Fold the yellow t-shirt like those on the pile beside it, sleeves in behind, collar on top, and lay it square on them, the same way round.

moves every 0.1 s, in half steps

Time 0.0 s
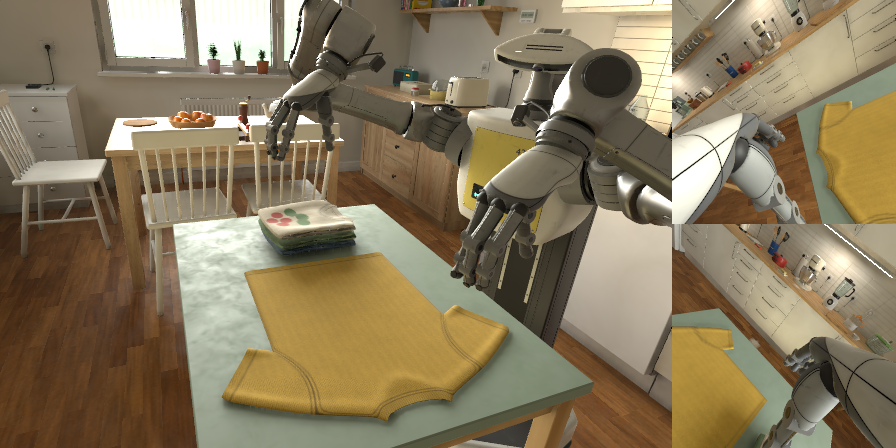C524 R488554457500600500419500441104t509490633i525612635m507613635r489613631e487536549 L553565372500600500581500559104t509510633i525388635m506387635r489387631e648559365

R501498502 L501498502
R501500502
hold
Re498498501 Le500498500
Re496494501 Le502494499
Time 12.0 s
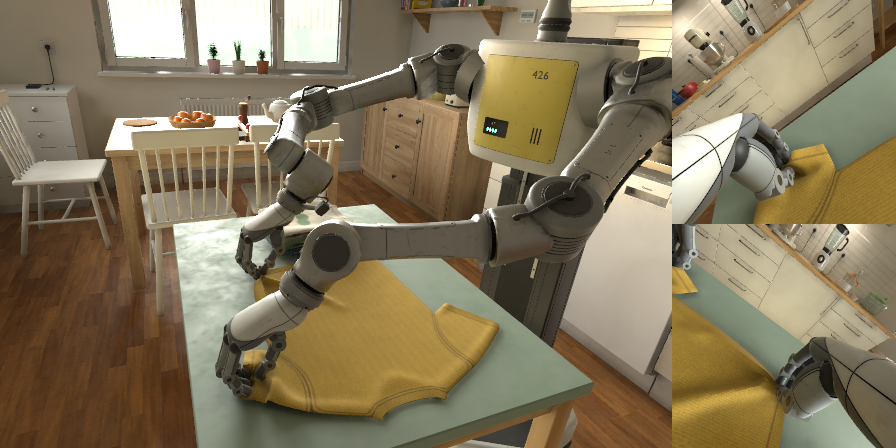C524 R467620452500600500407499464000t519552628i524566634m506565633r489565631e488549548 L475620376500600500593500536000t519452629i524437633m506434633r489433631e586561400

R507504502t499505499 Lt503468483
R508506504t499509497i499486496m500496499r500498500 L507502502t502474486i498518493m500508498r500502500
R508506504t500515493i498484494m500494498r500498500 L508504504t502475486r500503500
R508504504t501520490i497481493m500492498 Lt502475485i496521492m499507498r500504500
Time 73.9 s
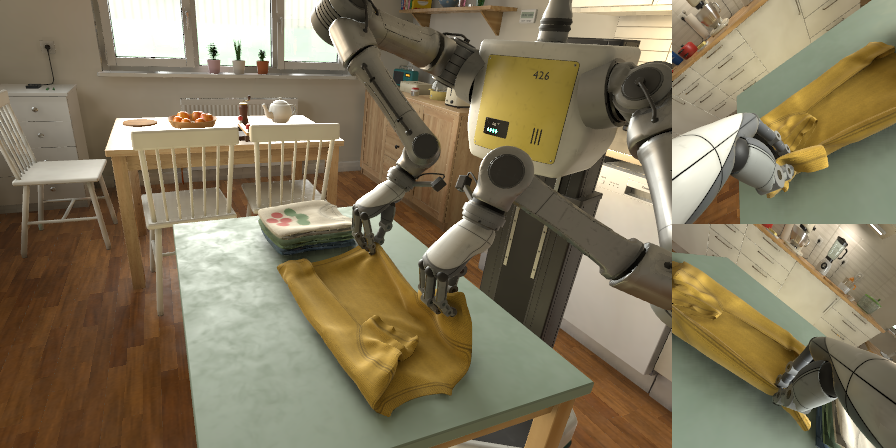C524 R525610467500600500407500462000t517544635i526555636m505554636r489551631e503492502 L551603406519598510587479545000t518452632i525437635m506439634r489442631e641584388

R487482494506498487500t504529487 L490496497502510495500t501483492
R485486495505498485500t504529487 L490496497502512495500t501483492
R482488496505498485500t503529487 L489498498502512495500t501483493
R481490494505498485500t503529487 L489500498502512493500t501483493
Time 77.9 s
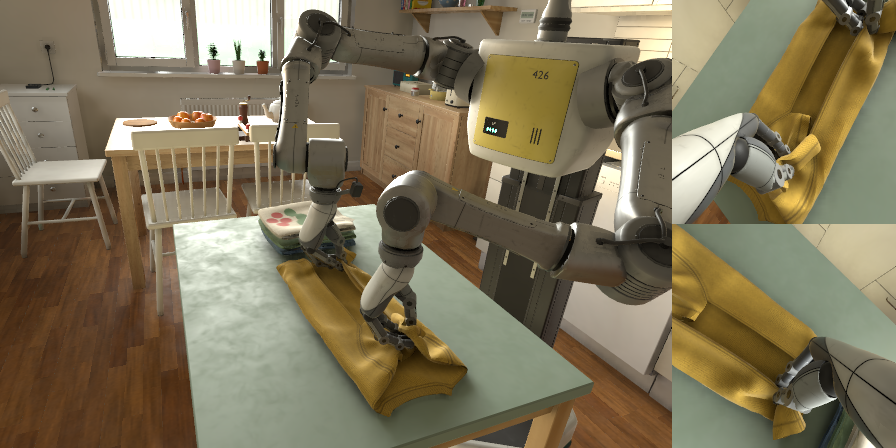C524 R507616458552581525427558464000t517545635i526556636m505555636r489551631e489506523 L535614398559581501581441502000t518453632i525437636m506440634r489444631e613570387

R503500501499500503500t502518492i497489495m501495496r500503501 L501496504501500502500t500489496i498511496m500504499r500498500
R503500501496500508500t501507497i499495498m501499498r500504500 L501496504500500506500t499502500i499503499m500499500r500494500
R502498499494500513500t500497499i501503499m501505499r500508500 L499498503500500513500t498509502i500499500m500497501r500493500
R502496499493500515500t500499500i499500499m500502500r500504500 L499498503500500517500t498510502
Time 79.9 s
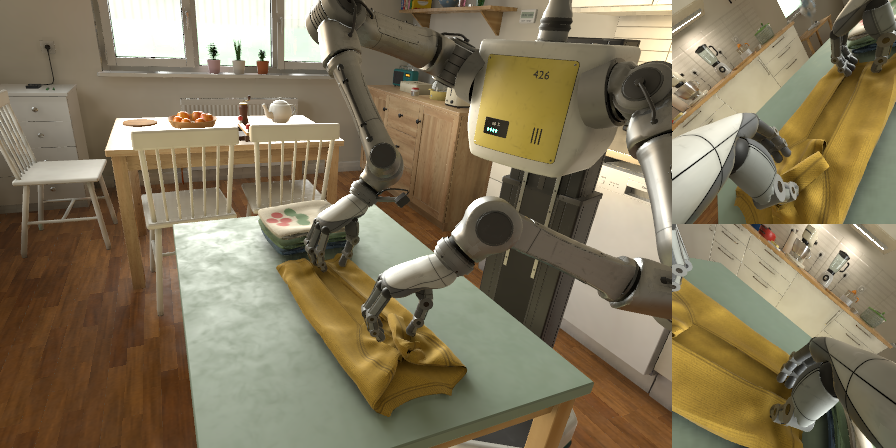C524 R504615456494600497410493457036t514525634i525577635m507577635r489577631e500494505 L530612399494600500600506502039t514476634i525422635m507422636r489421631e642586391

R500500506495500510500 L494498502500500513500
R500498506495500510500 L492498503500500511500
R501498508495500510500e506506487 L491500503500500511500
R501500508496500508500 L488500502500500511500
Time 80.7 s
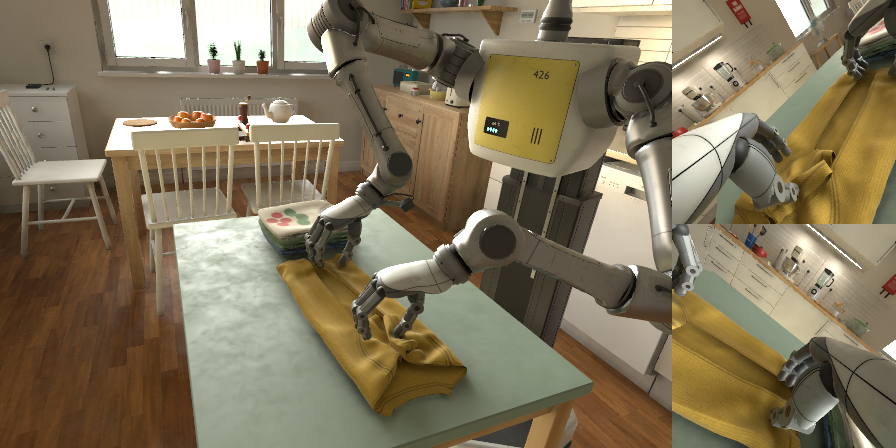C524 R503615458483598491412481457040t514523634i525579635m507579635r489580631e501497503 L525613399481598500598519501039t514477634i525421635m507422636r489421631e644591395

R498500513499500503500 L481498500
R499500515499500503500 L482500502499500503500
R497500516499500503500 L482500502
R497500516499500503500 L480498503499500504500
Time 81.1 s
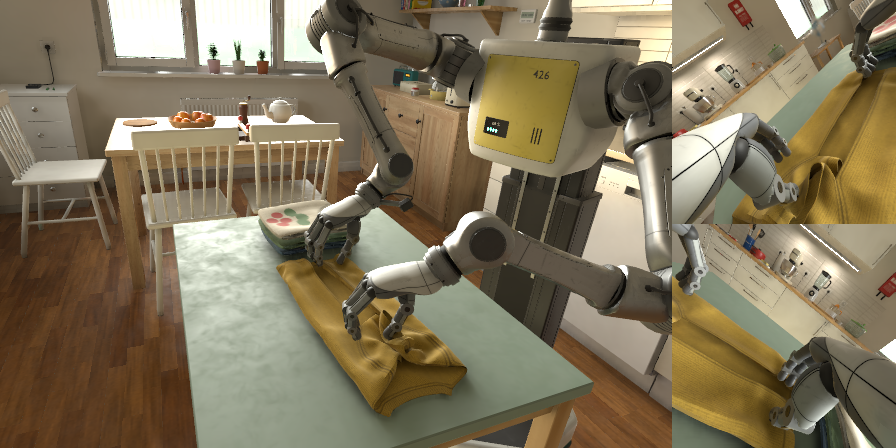C524 R502615461480598490412478457040t514523634i525579635m507579635r489580631e501497503 L520613399479598499598521501039t514477634i525421635m507422636r489421631e641591395

R497498516 L481498500
R497498516499500503500 L481500500
R497498514 L484498502501500502500
R498500513 L485498501
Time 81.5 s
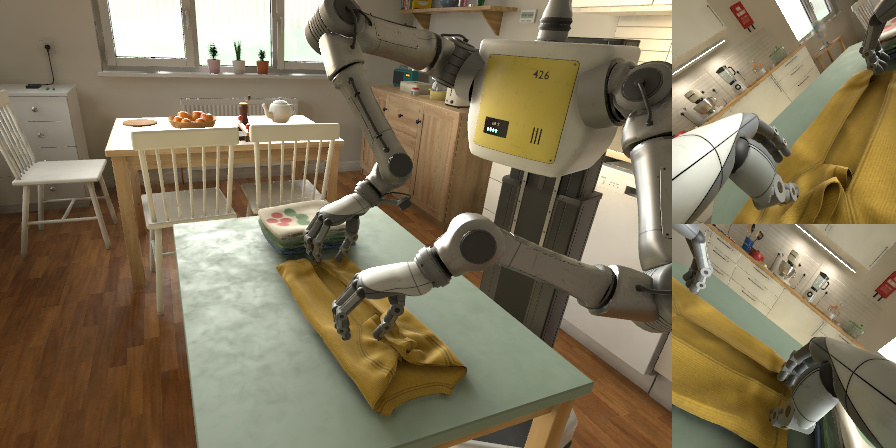C524 R501615463479597490413477457040t514523634i525579635m507579635r489580631e500498504 L516613399477597500597523501039t514477634i525421635m507422636r489421631e637591396

R498498513 L488498502
R500498511 L490498501
R498498507 L494498502
R499498504 L496498501
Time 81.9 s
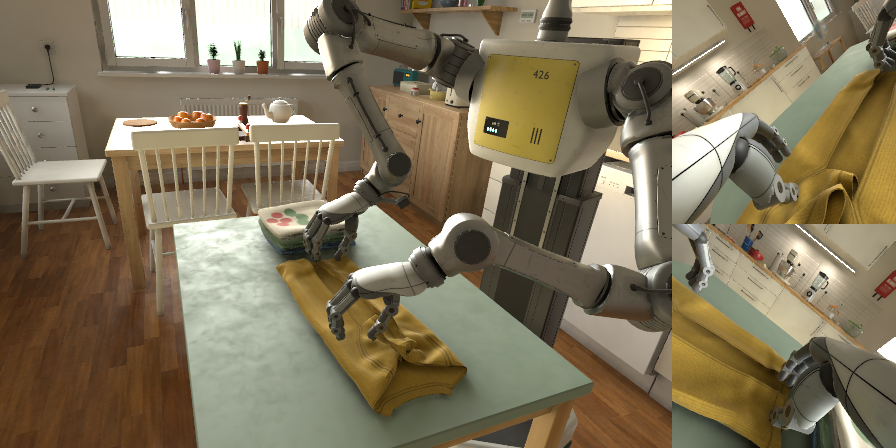C524 R501615465479597490412477457040t514523634i525579635m507579635r489580631e499498505 L514613398477597500597523501039t514477634i525421635m507422636r489421631e635591396

R501498504498500501500
hold
hold
L505494502499498498500
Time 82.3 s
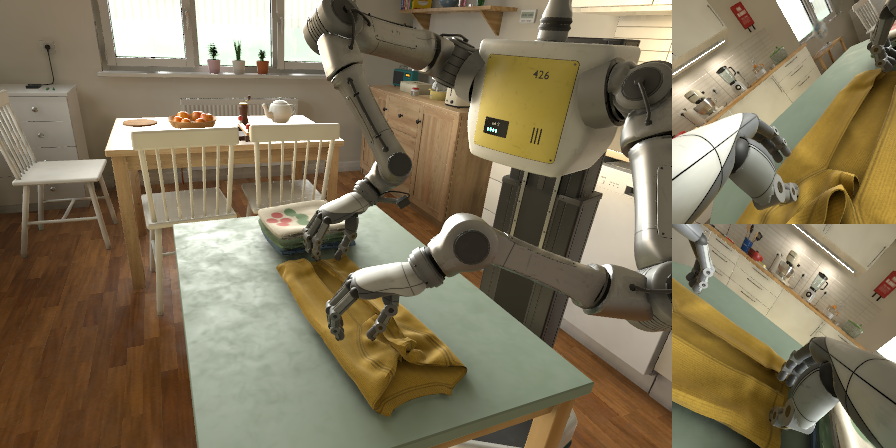C524 R501615465479597489413476458040t514523634i525579635m507579635r489580631e499498506 L514613398477597500597523502039t514477634i525421635m507422636r489421631e635591396

L511492500501498496500
L516486498500496489500
L522482496499496485500
L528478496500494481500
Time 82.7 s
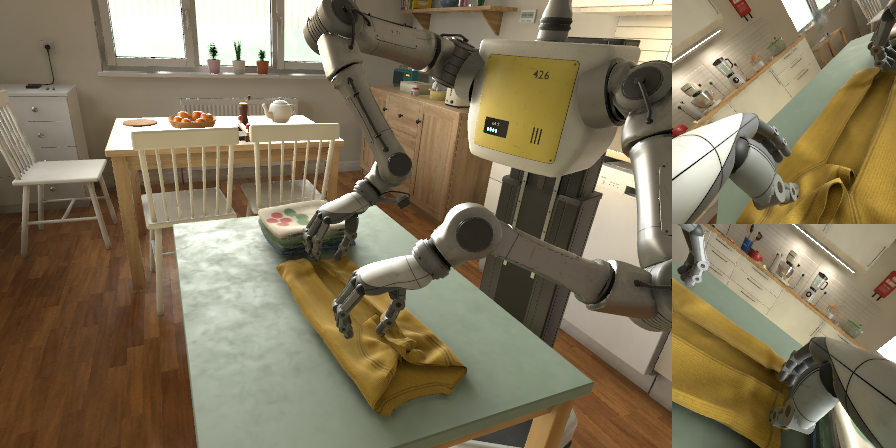C524 R501615465479597489413476458040t514523634i525579635m507579635r489580631e499498506 L517611398483599499598517504039t514477634i525421635m507422636r489421631e635589394

L535478498501494478500
L539478501501494478500
L540480500501494480500
L540482505501494480500
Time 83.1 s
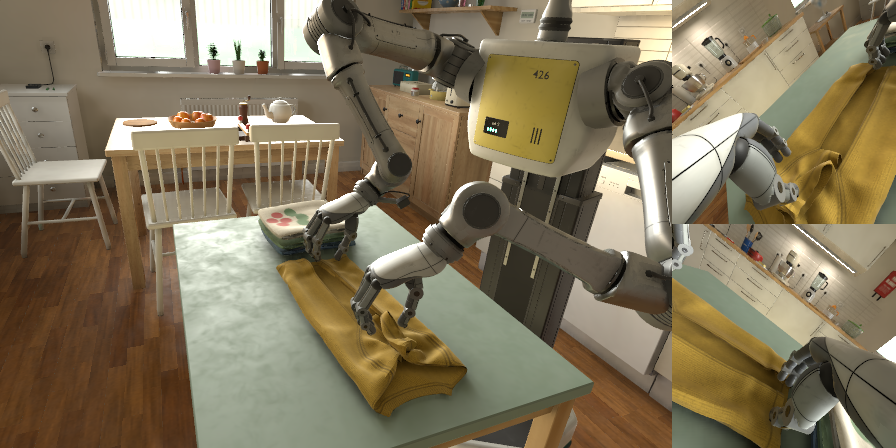C524 R501615465479597489413476458040t514523634i525579635m507579635r489580631e499498506 L526607397499600500600501509039t514477634i525421635m507422636r489421631e635585390

L541488507501494478500
L539492509501494478500
L539496514503494478500
L535500515503496480500
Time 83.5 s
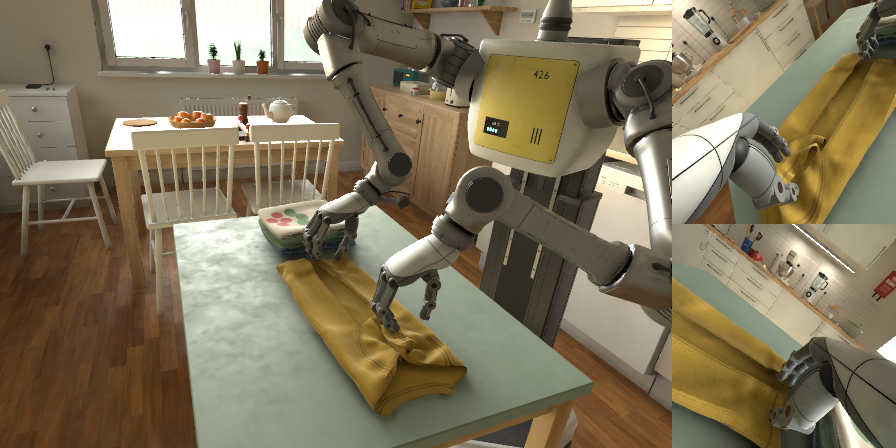C524 R501615465479597489413476458040t514523634i525579635m507579635r489580631e499498506 L535606399514599502598486514039t514477634i525421635m507422636r489421631e635582388

L533504514502496482500
L530506513501496485500
L526508512500498489500
L521510512
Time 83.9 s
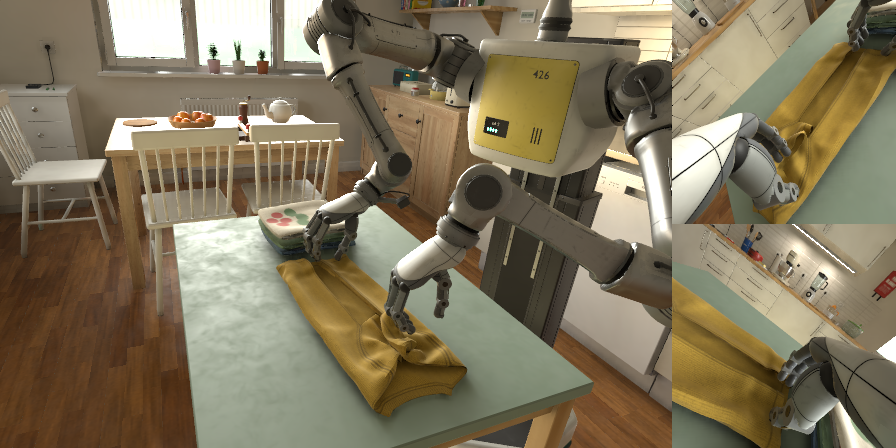C524 R501615465479597489413476458040t514523634i525579635m507579635r489580631e499498506 L541608402523597503596477515039t514477634i525421635m507422636r489421631e636581387

L516512509
L511514507
L508514504
L501514504
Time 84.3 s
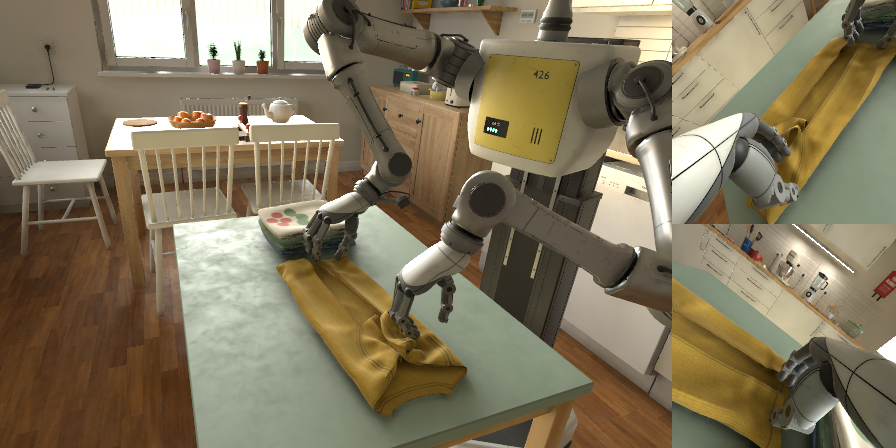C524 R501615465479597489413476458040t514523634i525579635m507579635r489580631e499498506 L543611403523597503596477515039t514477634i525421635m507422636r489421631e638583388

L499514503
L494512502
L491510499
L489506498
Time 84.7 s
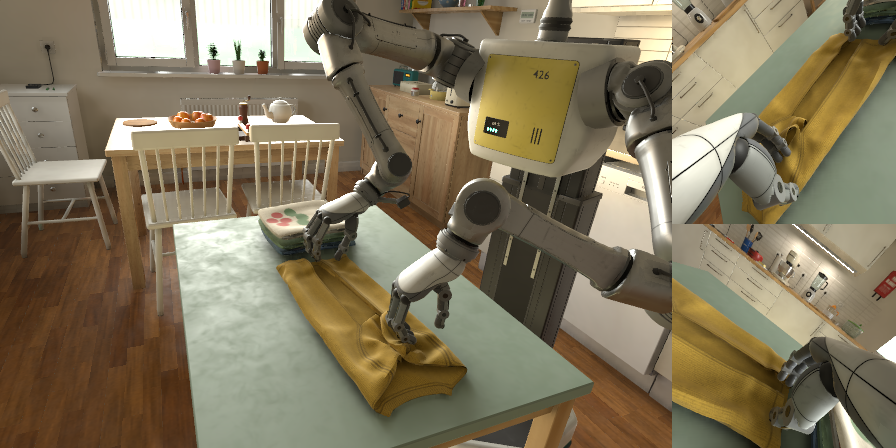C524 R501615465479597489413476458040t514523634i525579635m507579635r489580631e499498506 L542614402523597503596476515039t514477634i525421635m507422636r489421631e638584389

L487504498500498500500
L485502499
L483500500500500500500
L481498500
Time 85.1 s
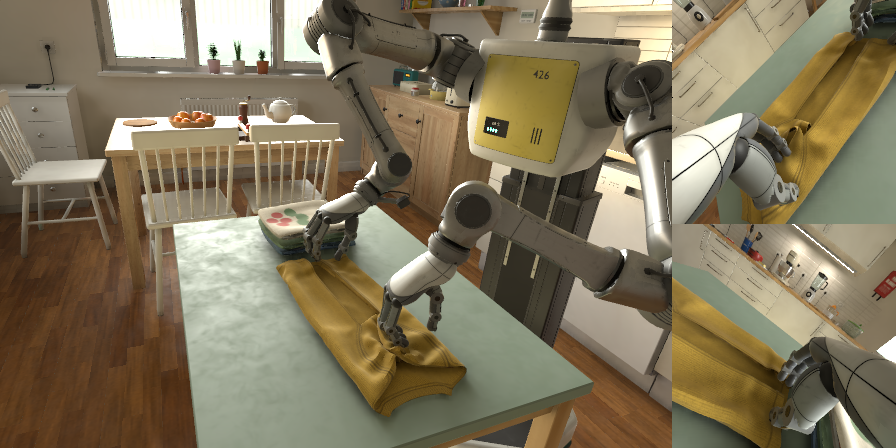C524 R501615465479597489413476458040t514523634i525579635m507579635r489580631e499498506 L538614402524597504596476515039t514477634i525421635m507422636r489421631e635584390

L480498499
L480498497
L478496497
L476496498
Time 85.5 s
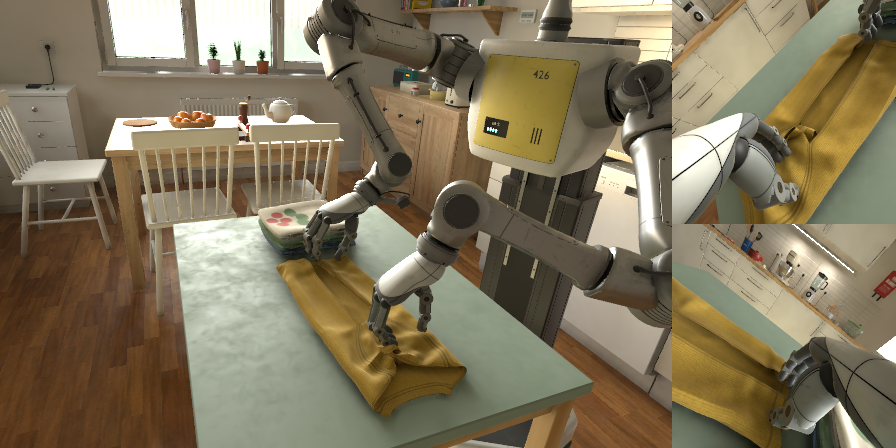C524 R501615465479597489413476458040t514523634i525579635m507579635r489580631e499498506 L534614401524597504596476515039t514477634i525421635m507422636r489421631e631583390

L476496498
L475496496
L475498496
L476498498
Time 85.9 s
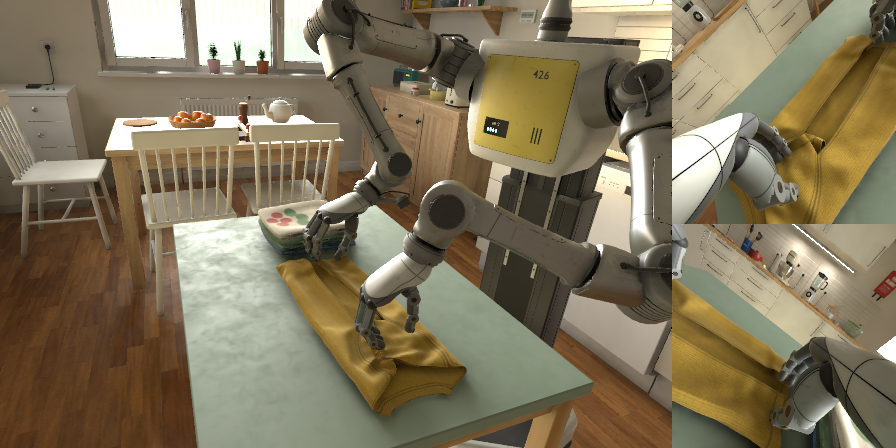C524 R501615465479597489413476458040t514523634i525579635m507579635r489580631e499498506 L529614400524597504596476516039t514477634i525421635m507422636r489421631e626582390

L476498498
L476498498
L478498497
L480498499
